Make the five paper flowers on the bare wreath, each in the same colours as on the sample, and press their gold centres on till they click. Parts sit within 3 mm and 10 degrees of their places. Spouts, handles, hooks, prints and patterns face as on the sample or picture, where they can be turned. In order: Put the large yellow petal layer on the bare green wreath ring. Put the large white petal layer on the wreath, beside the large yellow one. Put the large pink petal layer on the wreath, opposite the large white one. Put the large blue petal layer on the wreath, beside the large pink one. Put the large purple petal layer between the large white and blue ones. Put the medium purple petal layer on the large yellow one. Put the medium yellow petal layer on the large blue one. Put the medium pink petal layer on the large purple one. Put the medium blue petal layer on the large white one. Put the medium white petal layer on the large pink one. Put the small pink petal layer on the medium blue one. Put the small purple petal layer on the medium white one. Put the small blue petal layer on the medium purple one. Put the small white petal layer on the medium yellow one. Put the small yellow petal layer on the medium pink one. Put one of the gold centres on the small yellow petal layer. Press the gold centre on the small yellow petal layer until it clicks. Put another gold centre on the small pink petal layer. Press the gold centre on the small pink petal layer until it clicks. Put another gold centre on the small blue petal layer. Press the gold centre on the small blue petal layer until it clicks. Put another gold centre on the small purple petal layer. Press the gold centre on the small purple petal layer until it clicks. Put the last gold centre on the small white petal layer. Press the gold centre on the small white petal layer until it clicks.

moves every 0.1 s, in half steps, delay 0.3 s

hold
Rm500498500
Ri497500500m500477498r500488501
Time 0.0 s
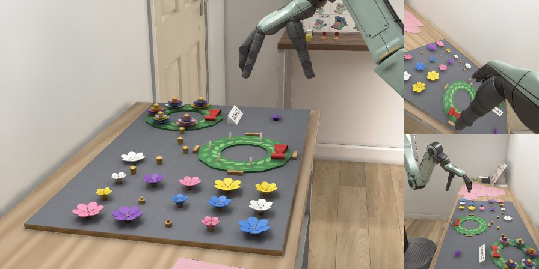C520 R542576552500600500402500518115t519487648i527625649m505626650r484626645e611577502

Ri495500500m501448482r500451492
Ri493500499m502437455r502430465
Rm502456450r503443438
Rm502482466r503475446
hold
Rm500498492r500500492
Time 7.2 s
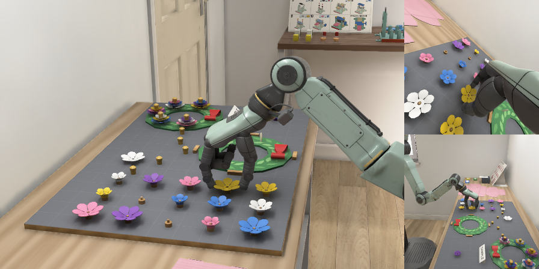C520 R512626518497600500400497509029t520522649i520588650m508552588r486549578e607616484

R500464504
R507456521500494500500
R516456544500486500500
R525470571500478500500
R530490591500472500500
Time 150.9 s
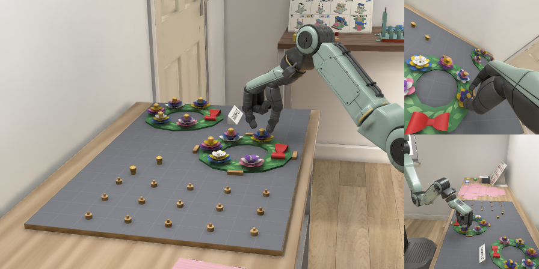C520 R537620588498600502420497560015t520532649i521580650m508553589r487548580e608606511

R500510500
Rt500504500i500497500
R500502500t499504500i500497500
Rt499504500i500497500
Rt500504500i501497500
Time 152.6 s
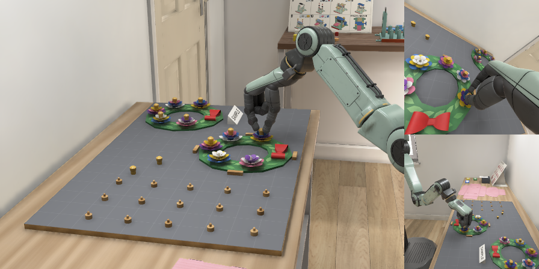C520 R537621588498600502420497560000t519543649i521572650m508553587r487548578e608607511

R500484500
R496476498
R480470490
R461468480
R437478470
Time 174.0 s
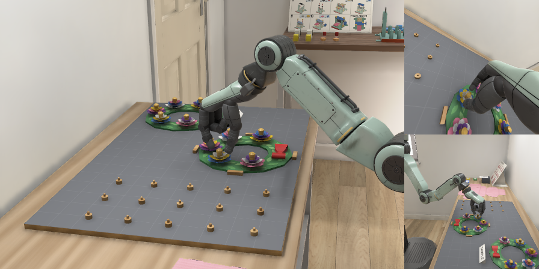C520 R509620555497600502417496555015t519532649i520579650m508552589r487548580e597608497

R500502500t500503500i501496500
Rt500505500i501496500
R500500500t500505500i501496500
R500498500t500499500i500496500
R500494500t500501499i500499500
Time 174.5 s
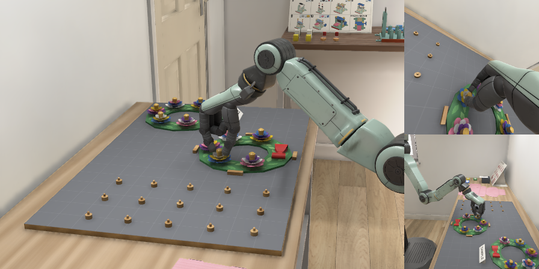C520 R509622556497600502417496555005t520539649i521574650m508552589r487548580e598609497

R500492500t500502499m499500499r500500499
Ri500500499
Rt500503500i500499500m500500498
Rt500502500r500500499
hold
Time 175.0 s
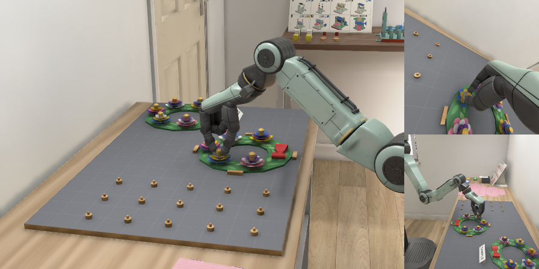C520 R509621556497600502417496555002t520541649i522572650m508552589r487548579e598608497

Rt500501500
Rt500493500i499507500
R500498500t499480501i498520501m500500501r500500501
Rt500472500i498527500m500500502r500500502
R500494500t500477499i499521499
R500488500
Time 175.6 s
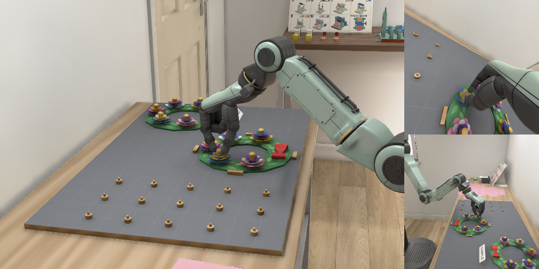C520 R509621556497600502417496555006t520538649i521575650m508552587r487548578e597608497

R501478498
R507466495
R514456489
R527452482
R539450477
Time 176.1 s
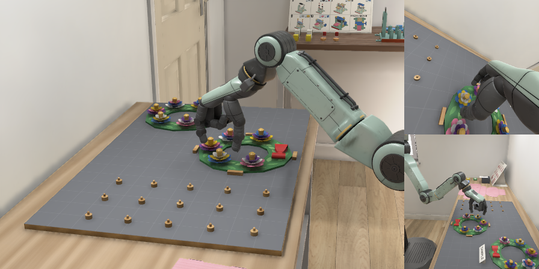C520 R509617555497600502417496555046t519512648i520600650m508552589r487548580e597608498

R547452472
R549456469
R543464472
R536472478
R525482486
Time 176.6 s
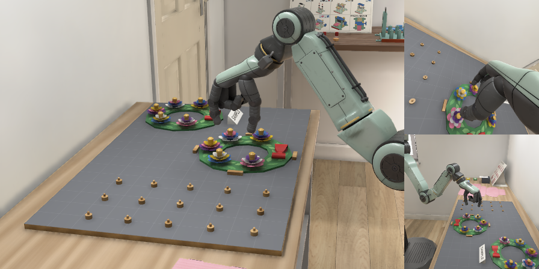C520 R519604550496600503417495555046t519511648i520600650m508552589r487548580e597608498

R513490493
R505496498
hold
hold
hold
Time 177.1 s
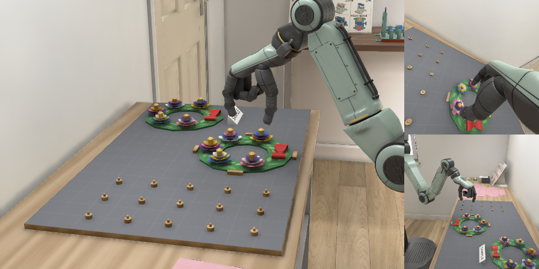C520 R526598545497600502417496555046t519511648i520600650m508552589r487548580e598609497

hold
hold
hold
hold
hold
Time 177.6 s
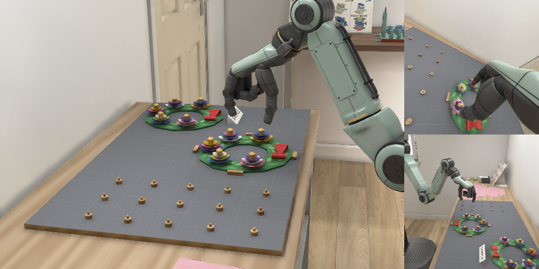C520 R526598545497600502417496555046t519511648i520600650m508552589r487548580e598608498

hold
hold
hold
hold
hold
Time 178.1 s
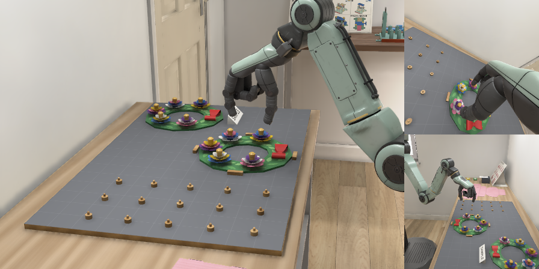C520 R526598545497600502417496555046t519511648i520600650m508552589r487548580e598608498

done
